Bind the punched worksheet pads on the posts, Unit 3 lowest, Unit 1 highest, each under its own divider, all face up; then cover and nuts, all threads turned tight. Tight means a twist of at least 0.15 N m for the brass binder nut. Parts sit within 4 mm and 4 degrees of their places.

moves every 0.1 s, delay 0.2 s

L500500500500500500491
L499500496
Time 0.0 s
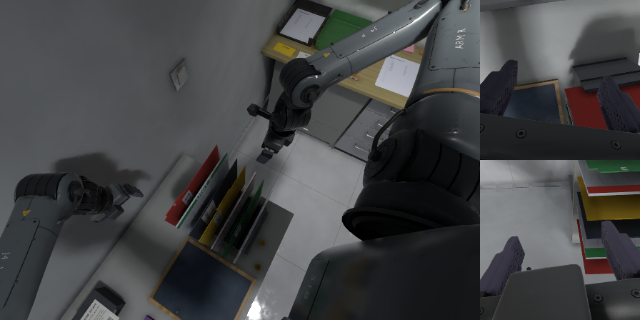C566 R525661334483598511463504407094e597556350 L415675290500599515573489567094e429579213 E440566

L498500490500500500467
L496500481
L494500472500500500460
L492500464500500500469
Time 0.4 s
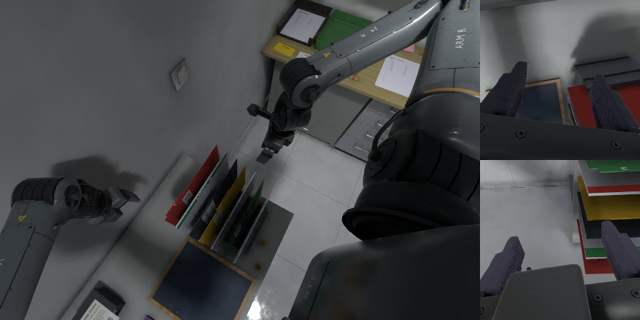C566 R525661334483598511463504407094e597556350 L415675287500599515573489567067e428579210 E440566

L492500458500500500462
L492500458
L493500463500500500482
L495500473
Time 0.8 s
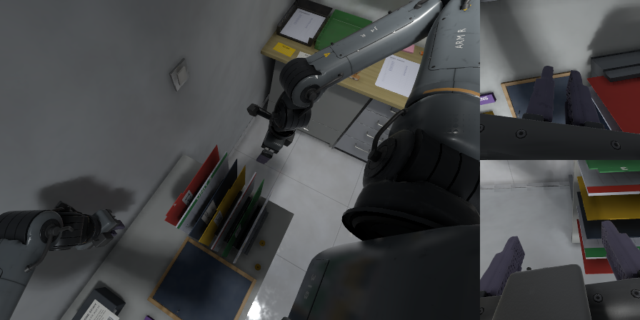C566 R525661334483598511463504407094e597556350 L411675270500599515573490567011e420578195 E440566

L497500482
L498500490
hold
hold
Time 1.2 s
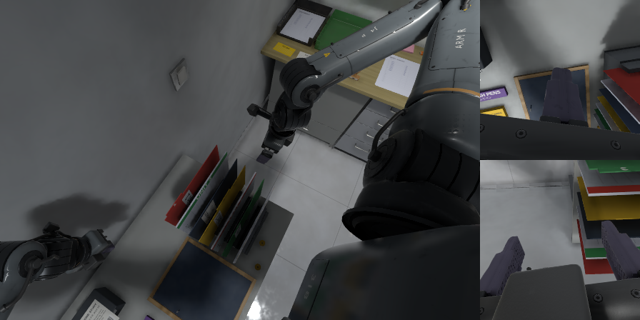C566 R525661334483598511463504407094e597556350 L409675260500599515573490567000e417578182 E440566

hold
B496499500
B486495500
B472491500
B460487500
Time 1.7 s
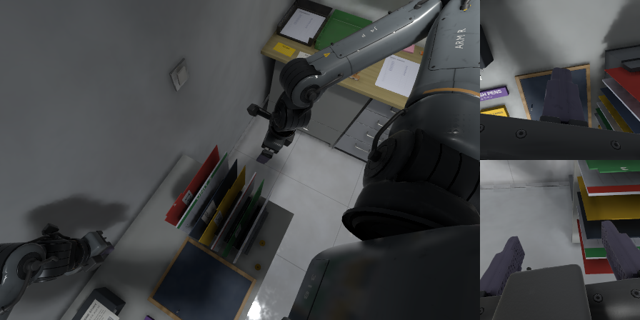C566 R525661334483598511463504407094e597556350 L409675259500599515573490567000e417578181 E440566

B451485500
B446483500
B445482500
B448483501
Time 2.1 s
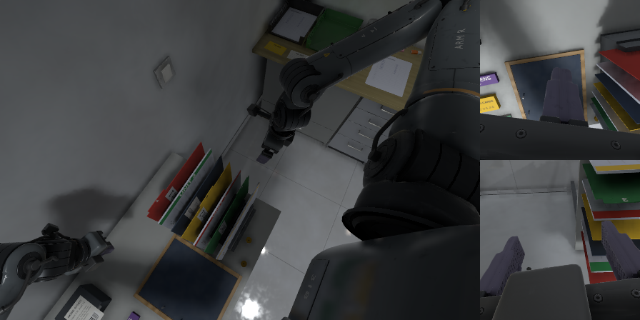C566 R524661329484598511463504407094e597557345 L408675256500599515574490567000e416578177 E440566

B454485501
B463488500
B476492500
B490497500
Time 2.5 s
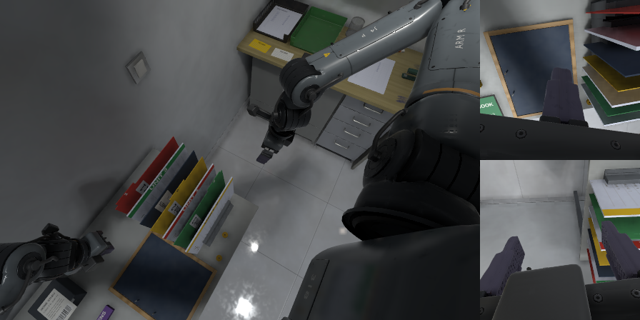C566 R522664337484598511463504407094e596560352 L406678263500599515574490567000e416581184 E440566

L497499500
hold
hold
hold
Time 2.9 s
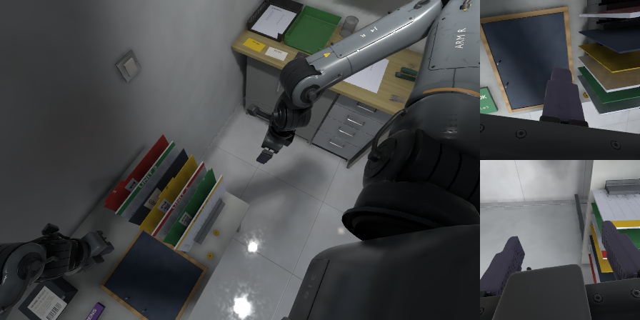C565 R521662338484598511460504408094e594558352 L403676267500599515575490565000e408579189 E440566

hold
R500498502498501500485 L498504496502500501500
R500496504495503500470 L496510492505499503500
R500494506492505500500 L496518487508499505500
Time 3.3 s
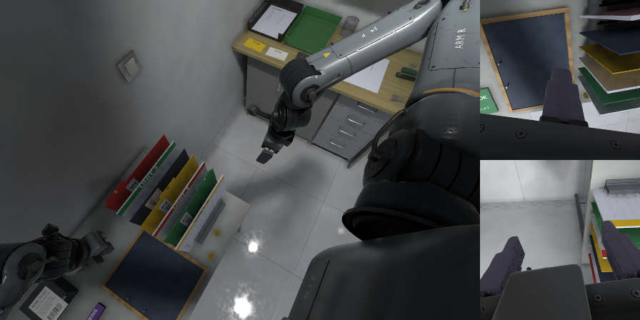C565 R521662338484598511460504408094e594558351 L403677267501599515575490565000e409579189 E440566

R499491507490507501460 L496525484511499507500
R499489507488509502460 L498530482513498509500
R500488506486510502460 L501531482515498511500
R500488506485511503471 L503531480514498513500
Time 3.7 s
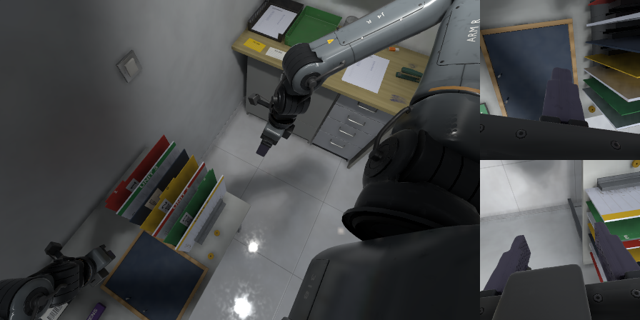C565 R521660340483599502454494412078e594551350 L401684262493596527575487564000e408584176 E440566

R500489504486511504470 L504529476511496515500
R500490503486511504500 L504525471507493515500
R499491502486511503500 L505520466503490515500
R498492502487511504500 L505511464499488513500e508509484
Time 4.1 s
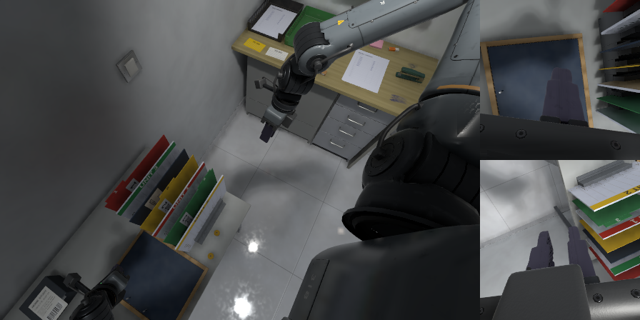C565 R521654342477596484441473424021e596542346 L402698253475586544575489565000e411594159 E440566

R497493501487512504500 L506503464496487511500
R494494500486512503500 L505495469494486510500
R492496499486511503500 L507490474493485509500
R488497499486510503500 L508483484494484508500
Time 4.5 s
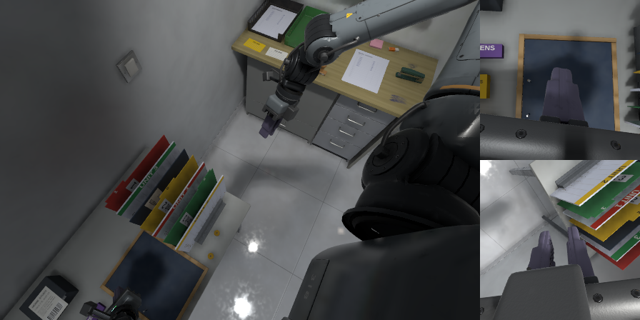C565 R520651343467589469431455443019e599540344 L404703237451579537563503577000e415599150 E440566

R485498499486510503500 L509480491494485506500
R483499498488508502500 L505485495494487503500
R484500498490506501500 L499493494494490499500
R485500498490506501500 L496498492494491497500
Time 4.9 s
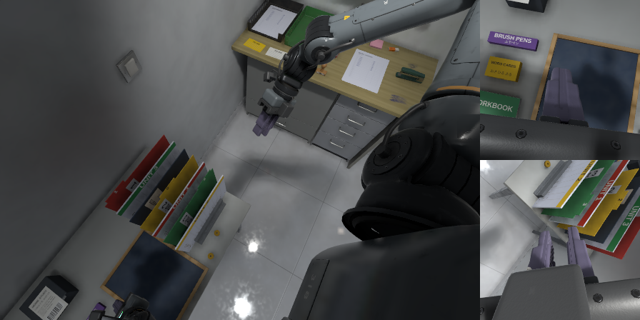C565 R514649343455578456426440469019e600545345 L407695228435575515541518589000e418605148 E440566

R484500499490506501500 L490499487494492495500
R483500500491505501500 L484499482495494493500e535532489
R482500499491505501500 L481499478496495492500e530527496
R478501499489506500500 L478496474499495491500e528523498
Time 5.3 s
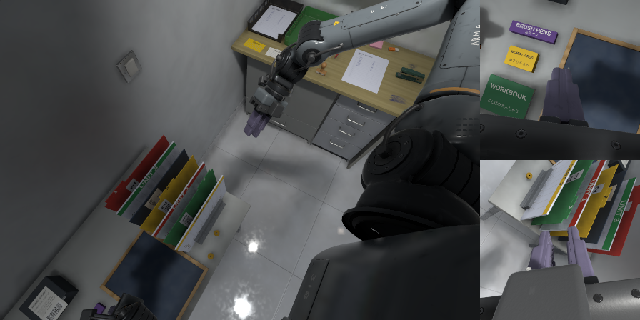C565 R507649342450570449425435485019e599553348 L405695223439579499531525592000e433622141 E440566

R473501501486507499500 L476493465501495489500e524516496
R468502502484507499500 L477488460504496489500e513502487
R466502503484507499500 L486486464508498490500e504487474
R467503505484507498500 L495489472508499493500
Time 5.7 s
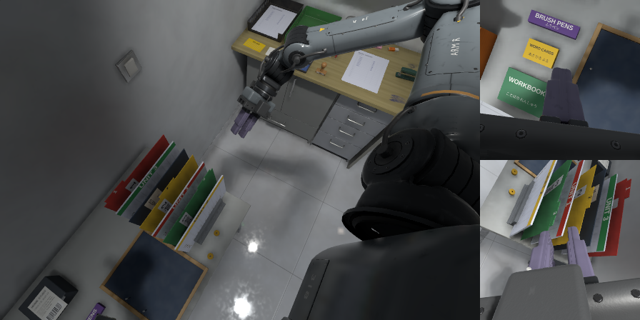C565 R496649343445559442425434505019e596564351 L395692210452588495528521594000e445631139 E440566

R468504508484507496500 L500493482507499496500
R468503512484507495500 L501496492
R468503514484506495500 L501498498501500499500
R468502515484504493500 L500499501
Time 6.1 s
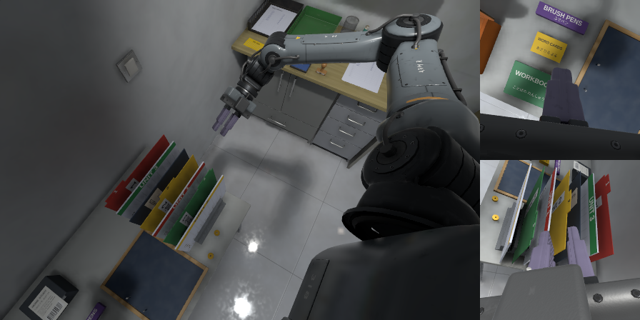C565 R482651346440545435424441529019e587583354 L392688200461592504527508596000e447625127 E440566

R467499515485503492500
R466494514485502491500
R467490512485501490500
R465484511487501488500e437482504
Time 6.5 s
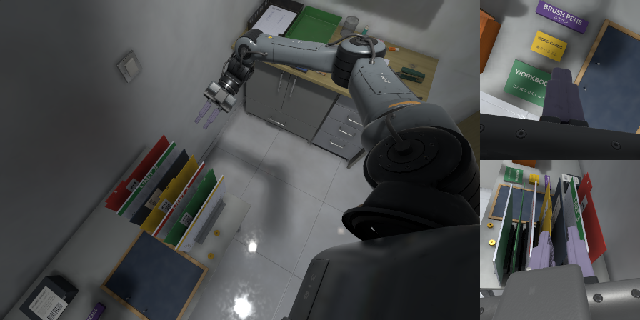C565 R468651353439534428422459547019e568596356 L392688199461592504527507596000e447625126 E440566

R465481512489501486500e440471500
R469480512492500486500e443469496
R475482510495499487500
R483486508497499489500
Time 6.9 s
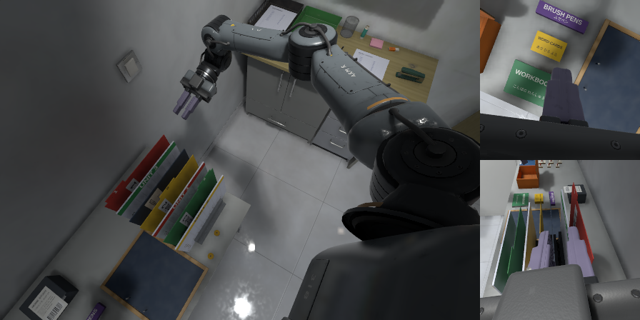C565 R454645358444530423417481553019e540589357 L393688199461592504527507596000e447625126 E440566

R491492505499499492500
R497497502499499495500
R499499500
hold
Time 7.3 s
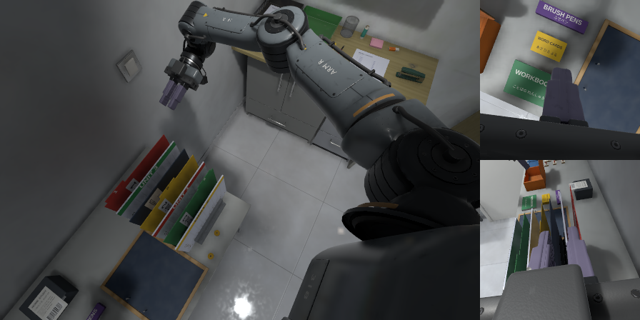C565 R446638362450534420415499552019e523580354 L393688199461592504528507596000e447625126 E440566

hold
hold
R500502500 L500501500
R500506500e499505499 L500505500e501504498
R500512500e499512500 L500512500e500511498
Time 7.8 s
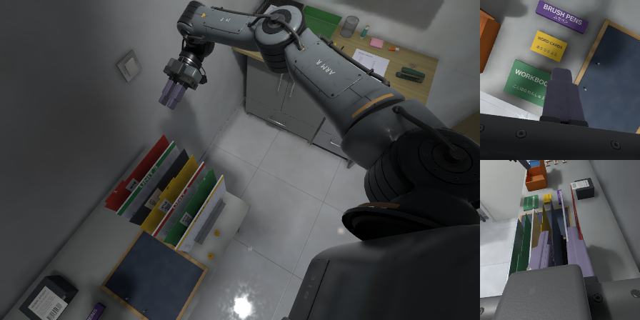C565 R446638362451534420415500552019e522579354 L392688199461592504528507596000e447625126 E440566

R500518500e500518500 L500518499e500517498
R500523500e499521499 L500522500e501519498
R500524500e498521499 L500524500e502518498
R500520500e499519500 L500520500e501518498
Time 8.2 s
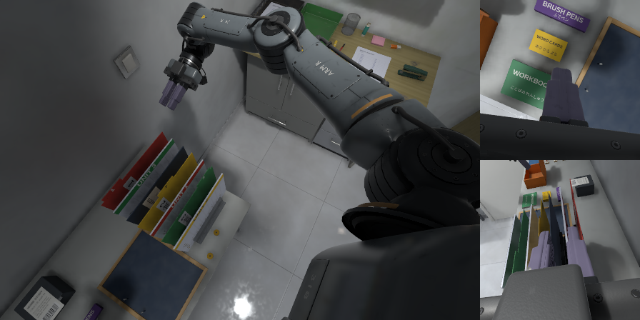C566 R443641357454534418413500549019e520581352 L396691192461592503524507597000e454626121 E440566

R500518500e500518500 L500518500e500518499
R500517500e500517501 L500517500e500518499
R500517500e500517501 L500517500e500518499
R500516500e500517501 L500517500e500518499
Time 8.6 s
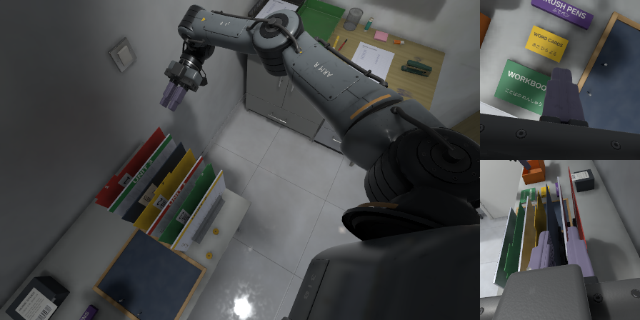C566 R445645352454534418413500549019e521585346 L397695188461592503524507597000e455629116 E440566

R500518500e500518500 L500518500e500519499
R500518500e500518500 L500518500e500519499
R500519499e500518500 L500519500e500519499
R500519500e500518500 L500519501e500519499
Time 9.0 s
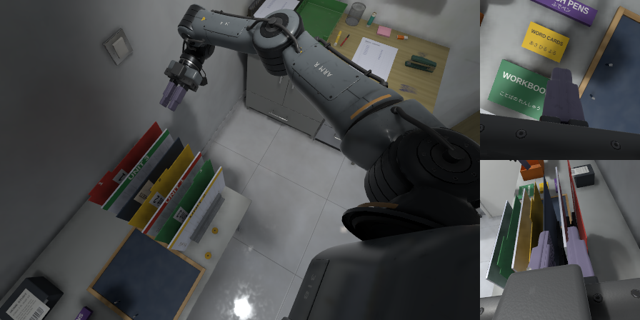C566 R445641356453534418413500550019e521580351 L397690192461592503524507597000e454624120 E440566

R500518500e500518500 L500518500e500518499
R500517500e500517500 L500517500e500518499
R500517500e500517500 L500517500e500518499
R500518500e500518500 L500518500e500518499
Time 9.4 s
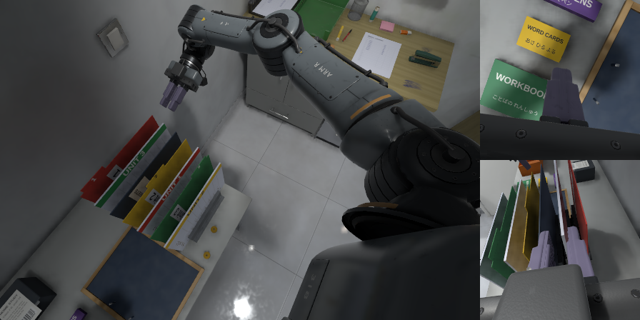C566 R446640356453534419413500550019e522580350 L396690193461592503525507597000e453624121 E440566

R500517500e500517500 L500517500e500518499
R500513500e501515501 L500513500e499518500
R500507500e502510502 L500507500e498514500
hold
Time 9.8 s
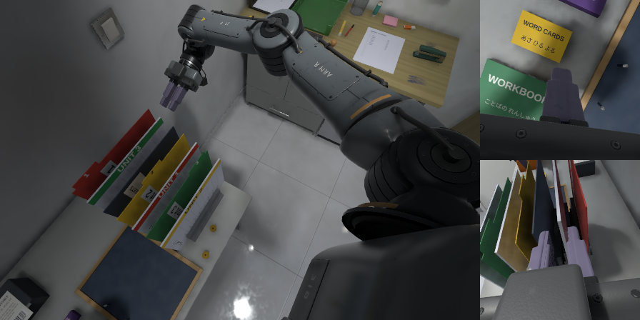C566 R448639355454534418413500549019e524579350 L401689191461592503524507597000e459623120 E440566

hold
hold
L500501501500500500500
hold
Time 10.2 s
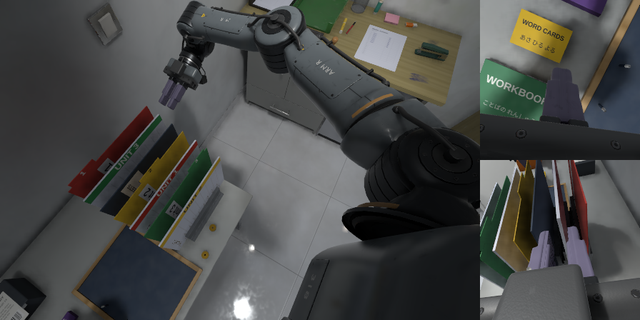C566 R444638355455534418412500548019e521579351 L398687191461592503523507597000e456624120 E440566

L500500500 E507500
E529500
E560500
E594500
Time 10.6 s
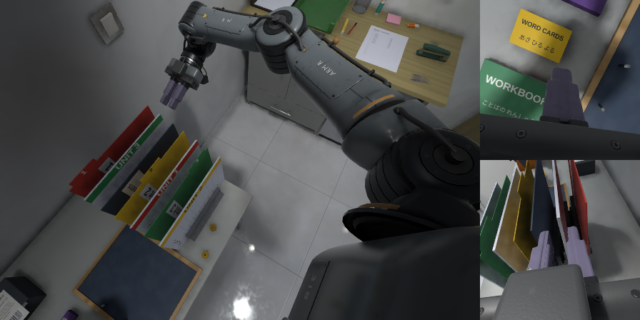C566 R445638356454534418413500549019e521579351 L398688191461592503524507597000e455624120 E441566

E620500
E636500
E638500
E628500
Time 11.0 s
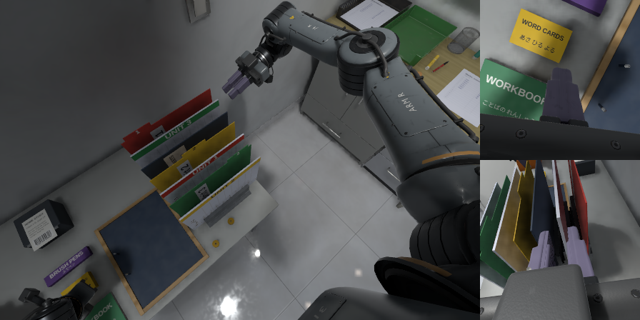C565 R492636369428534439435500576019e562578338 L391686231465592516556507583000e420623145 E464566

E604500
E571500
hold
hold
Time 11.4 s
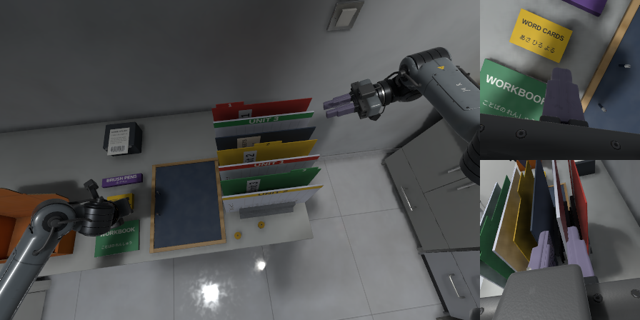C566 R564633356407534487486500599019e606574292 L405683294479592533592507540000e382619206 E495566

hold
hold
hold
hold
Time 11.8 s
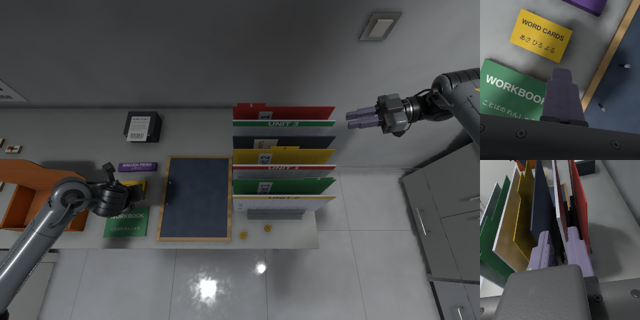C566 R579636340406534500500500600019e612578272 L412686301483592535596507527000e378622216 E500566

hold
R493503500
R486506500500500499500
R479509500
R475510500
R478509500e502511496
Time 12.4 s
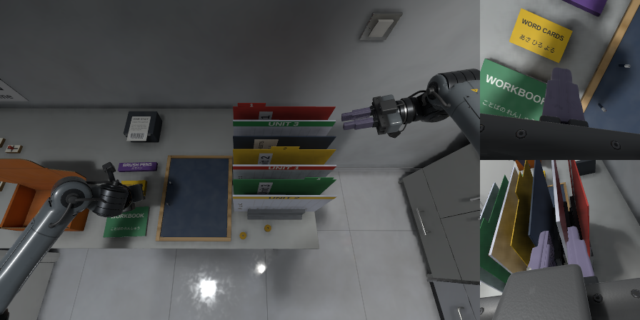C566 R576637340406534500500500600019e612579271 L412686301483592535596507527000e378622216 E500566

R484506500e504508495
R493503500
hold
hold
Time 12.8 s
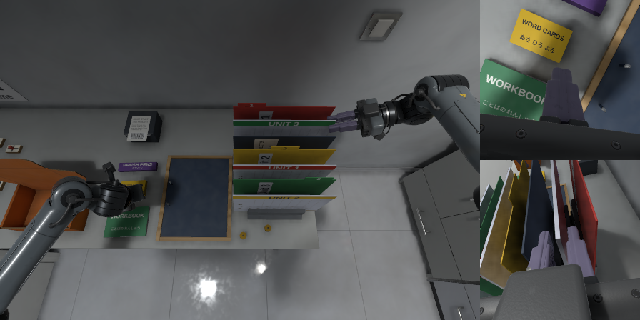C566 R566641340406534500500500600019e612583270 L413686301483592535596507527000e378622216 E500566

R500499500500500500480
hold
hold
hold
hold
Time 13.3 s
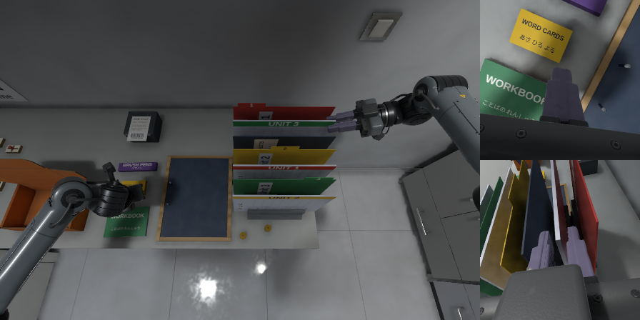C566 R566641340406535500500500600019e612584270 L412686301483592535596507527000e378622216 E500566

hold
hold
hold
R500495500
R500488500e508495495
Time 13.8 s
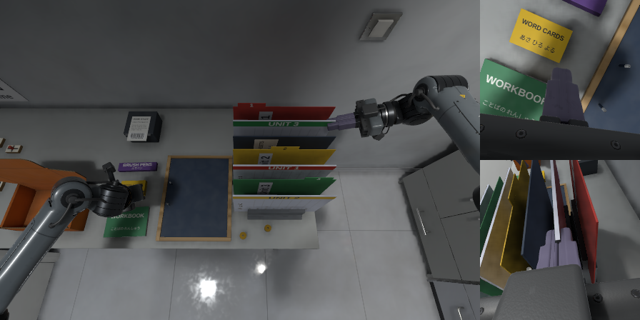C566 R566641340406535500500500600004e612584270 L412686301483592535596507527000e378622216 E500566

R500478500e514492492
R500470500
R500461500501500503500
R498454500e517485489
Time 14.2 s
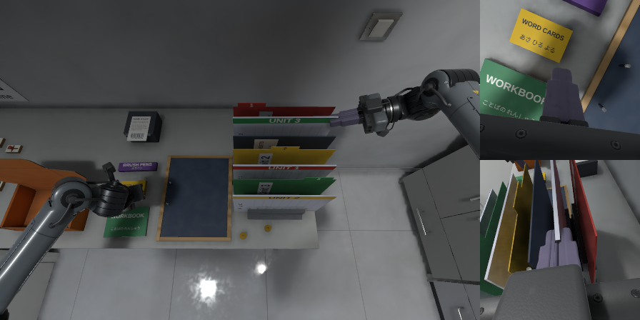C566 R566635340407536500500500600004e615581268 L412686301483592535596507527000e378622216 E500566

R492452498502500503500
R485450496503500504500
R479452494503501505500
R476453491503501505500
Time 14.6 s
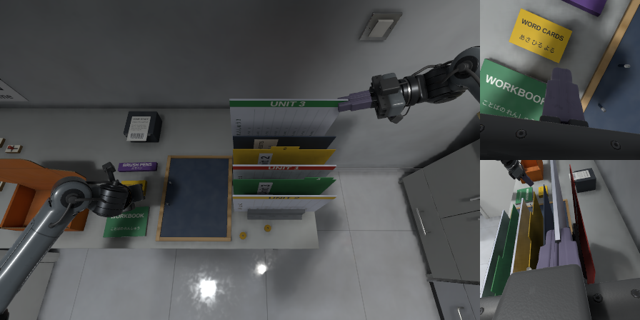C566 R563615340406534501500498600004e622576263 L413686301484592535596507527000e378622216 E500566

R473456488503502505500
R471458485502502506500
R469464479500502506500
R468472474498503506500
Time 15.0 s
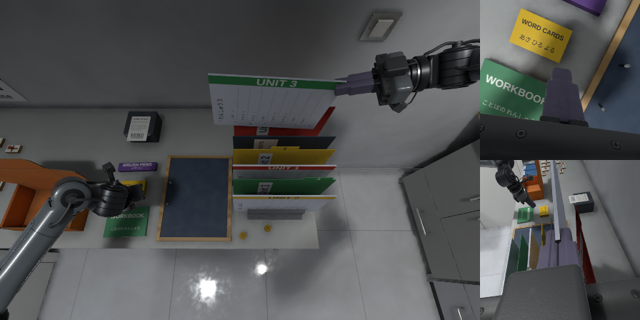C566 R552595335405530505503493600004e628579256 L413686301484592535596507527000e378622216 E500566

R469485469494504506500
R470498464491505506500
R474512461488505505500
R478522461487504505500
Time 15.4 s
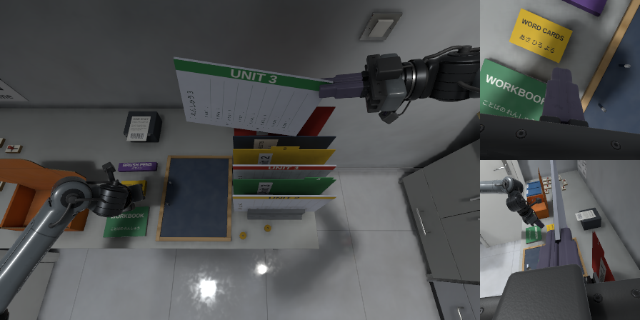C566 R538585323403523510510500599004e633587247 L412686301484592535596507527000e378622216 E500566

R482529462486504504500
R484533463485504504500e510506471
R486536465485504504500
R487537467486504504500
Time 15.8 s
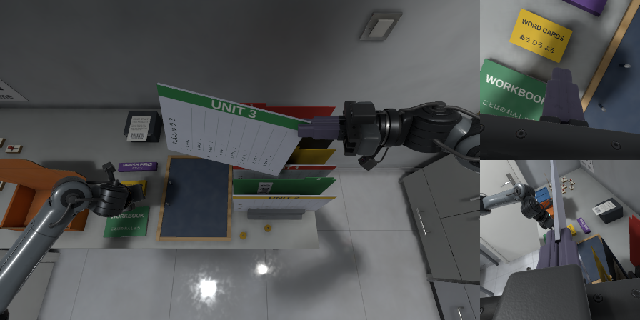C566 R530594308403521513517518597004e637594234 L412686301484592535596507527000e378622216 E500566

R487538468486504504500
R488539469485505504500
R489541470485505504500
R489541471486505504500
